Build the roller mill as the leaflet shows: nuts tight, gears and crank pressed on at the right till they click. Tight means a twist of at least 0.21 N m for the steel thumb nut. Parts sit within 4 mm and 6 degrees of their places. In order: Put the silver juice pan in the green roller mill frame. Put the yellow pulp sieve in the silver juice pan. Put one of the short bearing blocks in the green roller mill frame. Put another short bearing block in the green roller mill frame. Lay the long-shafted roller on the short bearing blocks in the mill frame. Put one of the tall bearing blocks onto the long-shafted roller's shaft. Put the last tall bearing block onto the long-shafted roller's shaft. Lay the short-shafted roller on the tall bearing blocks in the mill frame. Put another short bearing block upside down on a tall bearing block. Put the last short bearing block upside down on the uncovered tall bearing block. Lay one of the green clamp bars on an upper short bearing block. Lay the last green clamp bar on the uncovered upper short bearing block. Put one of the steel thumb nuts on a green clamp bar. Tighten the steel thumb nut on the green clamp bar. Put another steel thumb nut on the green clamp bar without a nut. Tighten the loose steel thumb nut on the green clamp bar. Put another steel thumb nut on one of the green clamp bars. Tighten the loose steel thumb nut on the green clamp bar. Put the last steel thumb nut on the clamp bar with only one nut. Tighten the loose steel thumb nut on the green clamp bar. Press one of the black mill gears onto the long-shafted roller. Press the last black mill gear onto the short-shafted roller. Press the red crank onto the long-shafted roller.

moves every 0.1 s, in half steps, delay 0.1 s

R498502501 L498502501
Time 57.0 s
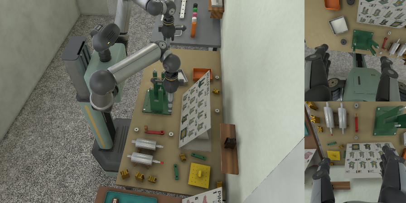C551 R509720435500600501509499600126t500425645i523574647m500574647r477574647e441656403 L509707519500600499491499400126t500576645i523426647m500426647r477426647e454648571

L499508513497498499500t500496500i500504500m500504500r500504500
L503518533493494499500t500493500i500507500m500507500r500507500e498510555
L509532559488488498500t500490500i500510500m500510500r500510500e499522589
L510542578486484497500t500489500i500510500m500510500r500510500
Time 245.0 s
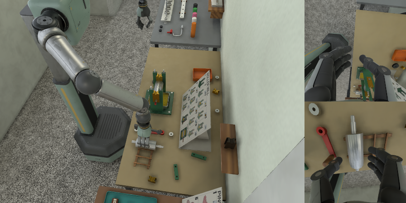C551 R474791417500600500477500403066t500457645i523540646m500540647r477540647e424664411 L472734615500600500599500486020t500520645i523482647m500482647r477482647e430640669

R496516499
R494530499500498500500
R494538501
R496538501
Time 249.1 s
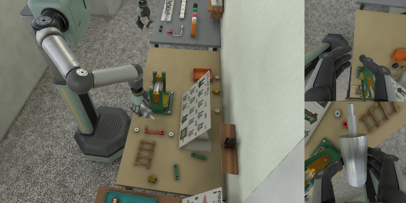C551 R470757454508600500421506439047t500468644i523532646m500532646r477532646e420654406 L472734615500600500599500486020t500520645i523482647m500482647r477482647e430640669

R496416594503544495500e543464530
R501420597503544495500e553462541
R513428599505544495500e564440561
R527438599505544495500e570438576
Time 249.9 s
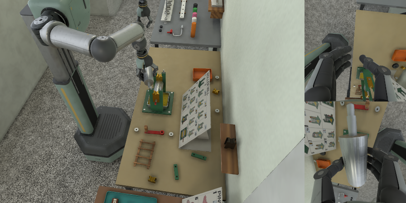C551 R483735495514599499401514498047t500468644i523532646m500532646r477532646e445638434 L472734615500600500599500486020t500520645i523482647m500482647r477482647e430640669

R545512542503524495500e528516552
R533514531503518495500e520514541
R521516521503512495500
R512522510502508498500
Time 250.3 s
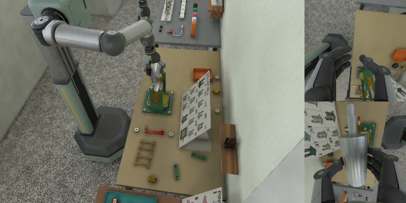C551 R492739502516599499402516514047t500468644i523532646m500532646r477532646e449642443 L472734615500600500599500486020t500520645i523482647m500482647r477482647e430640669

R505518503
R500514500
R496512501
R496510501
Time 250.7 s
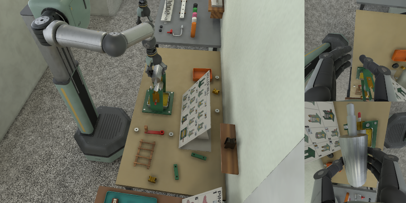C551 R493744503516599498403516515047t500468644i523532646m500532646r477532646e450645445 L472734615500600500599500486020t500520645i523482647m500482647r477482647e430640669

R496504501
hold
R496496499
R498496498500502500500
hold
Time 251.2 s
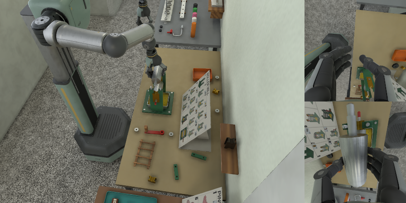C551 R493745503517599499403517515047t500468644i523532646m500532646r477532646e450645445 L472734615500600500599500486020t500520645i523482647m500482647r477482647e430640669

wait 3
R496496499
R494496499
hold
R496496499
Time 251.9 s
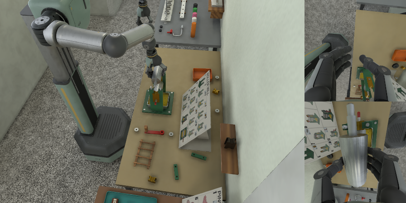C551 R493745503516599498403516516047t500468644i523532646m500532646r477532646e450645445 L472734615500600500599500486020t500520645i523482647m500482647r477482647e430640669

hold
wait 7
R500510498
R499524496498498498500
R497538496
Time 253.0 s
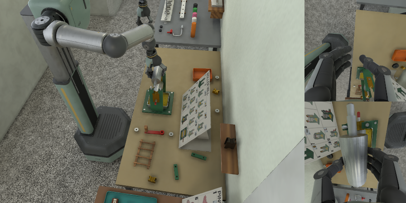C551 R493747503517599498403517516047t500468644i523532646m500532646r477532646e451647445 L472734615500600500599500486020t500520645i523482647m500482647r477482647e430640669

R498544498
R498540498
R496528499
R496512501
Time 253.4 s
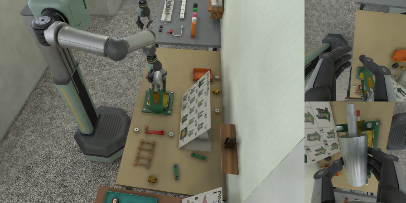C551 R493757502517599497403517515047t500468644i523532646m500532646r477532646e451653447 L472734615500600500599500486020t500520645i523482647m500482647r477482647e430640669

hold
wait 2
R498496498
hold
Rt500528492
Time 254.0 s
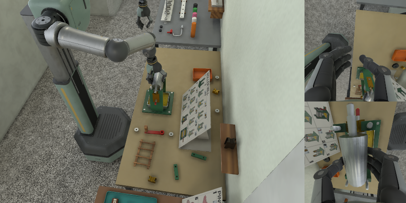C551 R493758502517599497403517515047t500468644i523532646m500532646r477532646e451653447 L472734615500600500599500486020t500520645i523482647m500482647r477482647e430640669

hold
hold
hold
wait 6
R496496501500502500500
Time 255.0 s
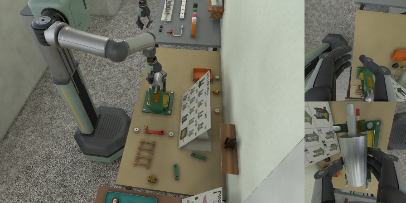C551 R493758502517599497403517515047t500467645i523532646m500532647r477532646e451653447 L472734615500600500599500486020t500520645i523482647m500482647r477482647e430640669

R496498501
R496504501
R498506500
R498508498
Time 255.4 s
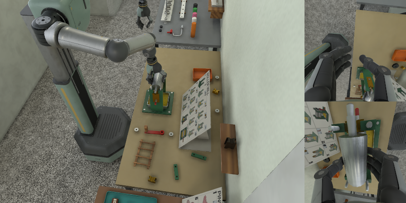C551 R493759502517599497403517516047t500467645i523532646m500532647r477532646e451654447 L472734615500600500599500486020t500520645i523482647m500482647r477482647e430640669

R496508499
R496508501
R498506500
R498506498
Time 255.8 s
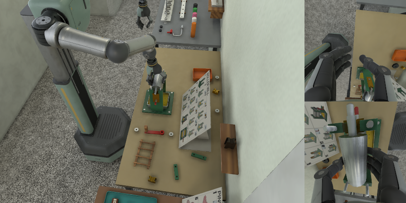C551 R493762502517599497403517516047t500467645i523532646m500532647r477532646e451656448 L472734615500600500599500486020t500520645i523482647m500482647r477482647e430640669

R496506499
R496506499
R498508498
R498508500
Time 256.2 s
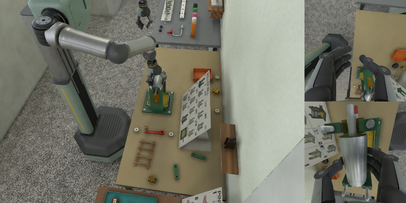C551 R493764502517599497403517516047t500467645i523532646m500532647r477532646e451657448 L472734615500600500599500486020t500520645i523482647m500482647r477482647e430640669

R496508501
R496506501
R496496499
hold
